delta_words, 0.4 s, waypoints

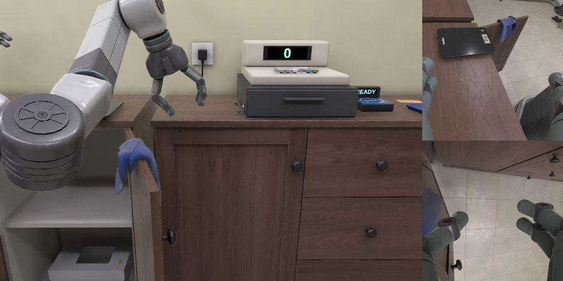R -63 175 840, 32 91 27, 92 -36 13, 56, tips 0 -37 145, 12 36 147, -12 36 146. L -690 30 1130, 80 47 -38, -34 -17 -92, 126, tips 0 75 145, 12 -74 147, -12 -74 147. Camera 1060, 0 30 95, 100 0 0

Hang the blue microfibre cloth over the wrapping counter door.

done
